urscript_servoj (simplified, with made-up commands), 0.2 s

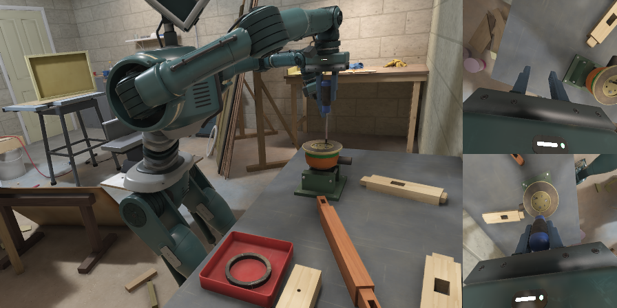R joints 111 -4 -95 66 -69 92 -3, 460 89 1052, 0 1 -100, -95 30 0, 28. L joints 92 69 -88 119 78 -82 -130, 450 294 955, 31 1 -95, -1 -100 -1, 38. Torso joints 356. Base. Camera 468 -843 1227, -31 89 -34, 95 29 -10
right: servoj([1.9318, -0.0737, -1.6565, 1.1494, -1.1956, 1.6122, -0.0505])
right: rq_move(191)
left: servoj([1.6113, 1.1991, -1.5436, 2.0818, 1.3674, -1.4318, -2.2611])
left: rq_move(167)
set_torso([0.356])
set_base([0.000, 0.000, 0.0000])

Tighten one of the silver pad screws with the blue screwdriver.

right: servoj([1.9043, -0.0760, -1.6148, 1.1429, -1.2398, 1.6418, -0.5016])
right: rq_move(254)
set_base([0.000, 0.000, 0.0001])
